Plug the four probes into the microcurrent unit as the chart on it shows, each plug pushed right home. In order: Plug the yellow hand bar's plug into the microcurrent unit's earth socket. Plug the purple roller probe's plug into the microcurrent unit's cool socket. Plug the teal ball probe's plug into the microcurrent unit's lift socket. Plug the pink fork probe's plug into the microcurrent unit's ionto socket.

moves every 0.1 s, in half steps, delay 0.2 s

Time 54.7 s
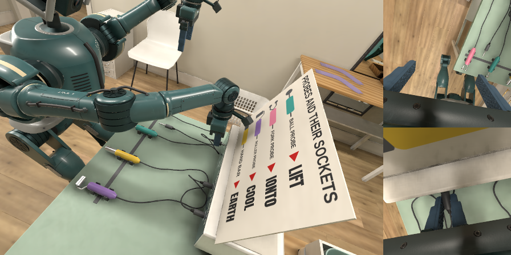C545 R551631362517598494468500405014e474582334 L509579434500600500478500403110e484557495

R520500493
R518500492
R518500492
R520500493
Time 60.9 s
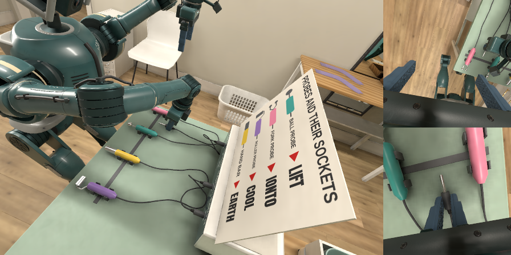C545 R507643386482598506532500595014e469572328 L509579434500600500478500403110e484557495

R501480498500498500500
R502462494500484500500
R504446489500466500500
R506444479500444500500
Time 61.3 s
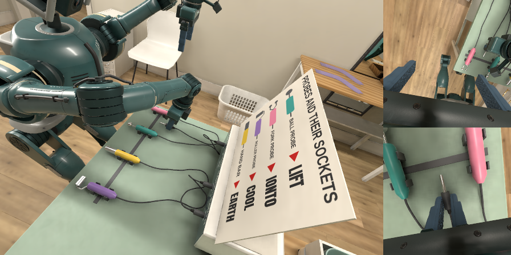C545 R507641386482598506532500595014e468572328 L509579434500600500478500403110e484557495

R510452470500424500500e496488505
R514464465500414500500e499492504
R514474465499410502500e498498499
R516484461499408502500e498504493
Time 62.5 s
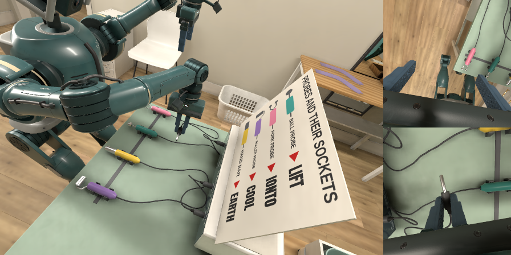C545 R516625363498598481401500513014e465570321 L509579434500600500478500403110e484557495

R533508455500410500500
R541510456500410500500
R547514456500412500500e491520475
R552518461500424500500e499520487
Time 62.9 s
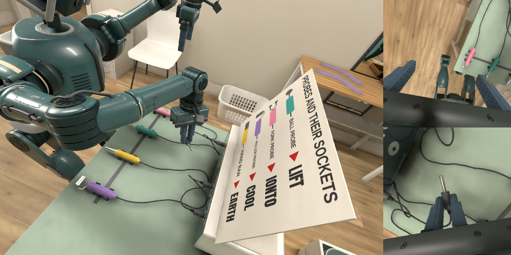C545 R522626354510598484415500448014e462574312 L509579434500600500478500403110e484557495

R555520466500440500500
R546516475500458500500
R531512487498476499500
R517506494498490499500
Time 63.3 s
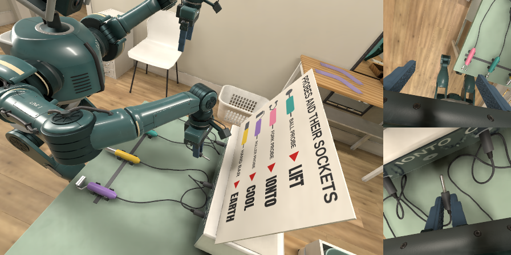C545 R533629345517598492456500410014e461579309 L509579434500600500478500403110e484557495

hold
R500500500
hold
hold
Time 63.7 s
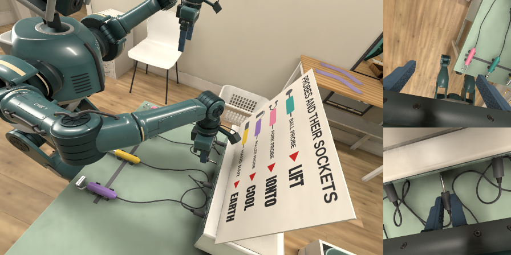C545 R538631343518598493466499406014e463581311 L509579434500600500478500403110e484557495

R503498499502498501500
R505498498
R507500498
R509500499
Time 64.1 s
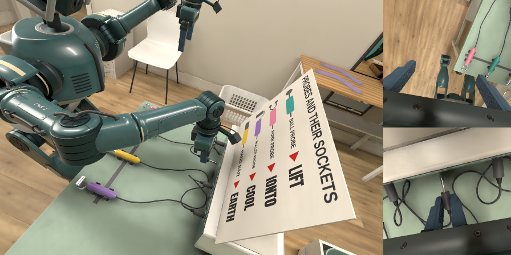C545 R538631343518598494467500406014e463581311 L509579434500600500478500403110e484557495

R512500498
R510500496
R510500496
R510502496
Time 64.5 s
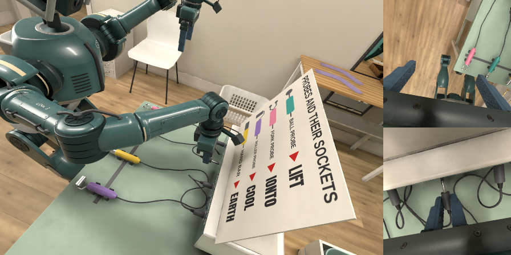C545 R540631342517598494467500406014e464581312 L509579434500600500478500403110e484557495

R510502496
R510502496
R512502496
R513502494
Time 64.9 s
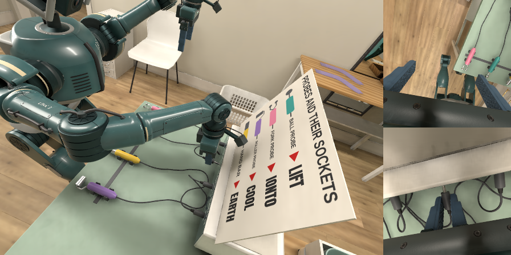C545 R542631342517598494467500406014e465582313 L509579434500600500478500403110e484557495

R513502494
R513502494
R516502493
R518502492
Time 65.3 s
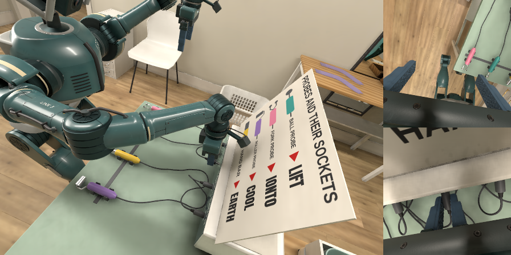C545 R543631341517598494467500406014e466582315 L509579434500600500478500403110e484557495

R520502493
R518500492
R517500494
R517500494
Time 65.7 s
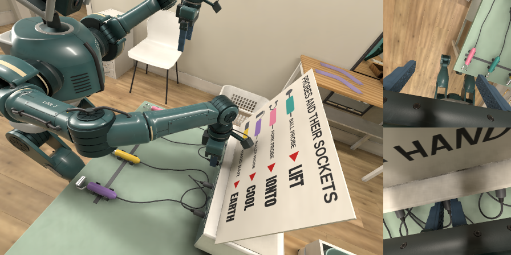C545 R546631340516598494467500406014e467583317 L509579434500600500478500403110e484557495

R516500493
R509500495
R503500499
R500500500500500496500
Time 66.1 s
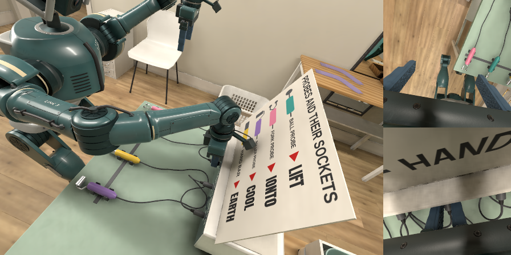C545 R546631340515599494467500406014e468583319 L509579434500600500478500403110e484557495

hold
hold
R500500500500500500532
hold
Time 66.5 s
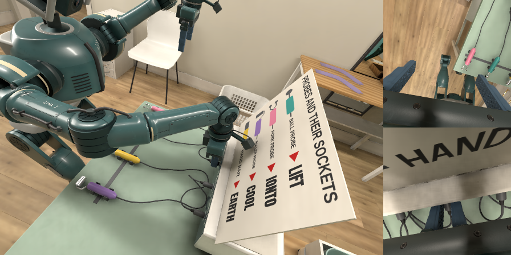C545 R546631340517598494467500406014e467583317 L509579434500600500478500403110e484557495

hold
hold
hold
hold
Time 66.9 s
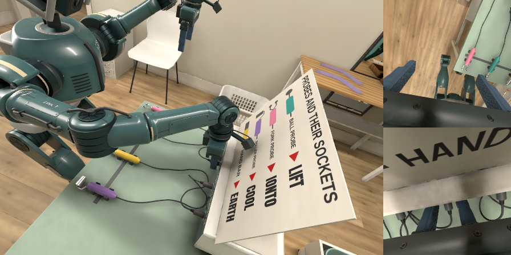C545 R546631340517598494467500406037e467583317 L509579434500600500478500403110e484557495

hold
R498492499
R496482500
R485468505
R472454510
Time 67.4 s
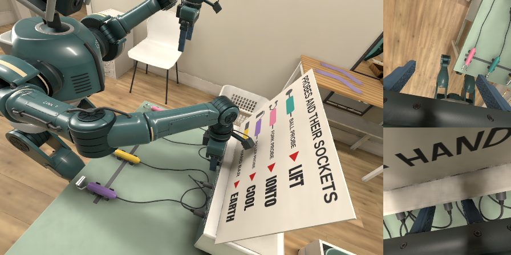C545 R546630340517598494467500406046e467582317 L509579434500600500478500403110e484557495

R454444514
R438440516
R428446514
R423450515
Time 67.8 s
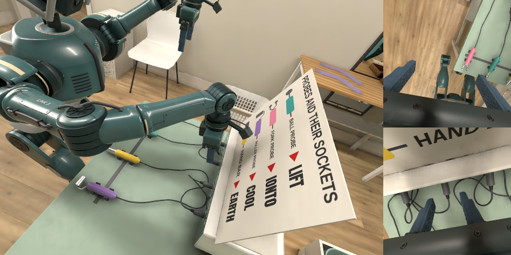C545 R540621342518598494467500406046e464577313 L509579434500600500478500403110e484557495

R428460514e461472469
R435470511
R450480506
R469488503
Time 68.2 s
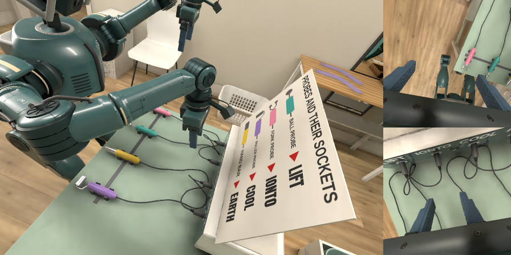C545 R524610345518598494467501406046e455571306 L509579434500600500478500403110e484557495

R487496501
R496498500
hold
R500500500
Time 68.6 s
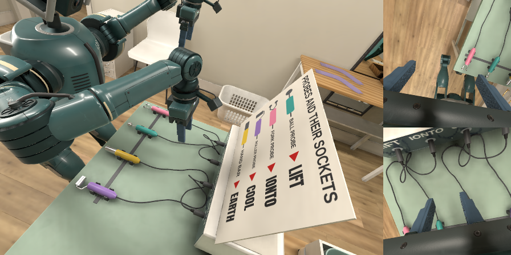C545 R517607346518598494467501406046e451569303 L509579434500600500478500403110e484557495

hold
hold
hold
hold
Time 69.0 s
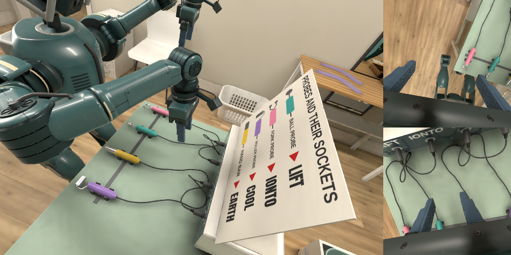C545 R517607346518598494467501406046e451569303 L509579434500600500478500403110e484557495

hold
hold
hold
hold
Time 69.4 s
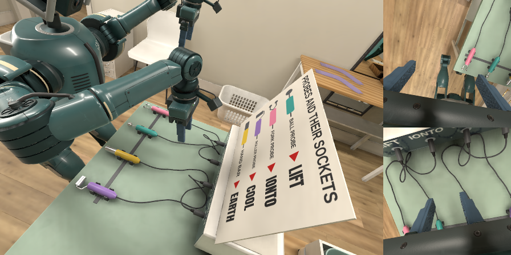C545 R517607346518598494467500406046e451569303 L509579434500600500478500403110e484557495

done
